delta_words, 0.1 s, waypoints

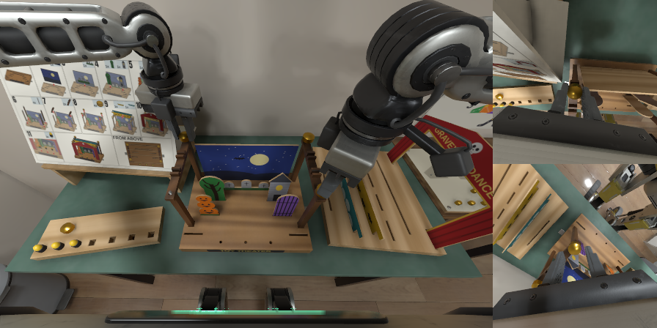R 149 274 174, 0 100 0, -58 0 -81, 38. L -150 302 325, 0 100 0, 99 0 -17, 26. Base. Head 0 52. Camera 527, 0 79 61, 100 0 0

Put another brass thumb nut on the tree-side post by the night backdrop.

R near 1 L down 2 cw 1 close 25 B500500500 E498496
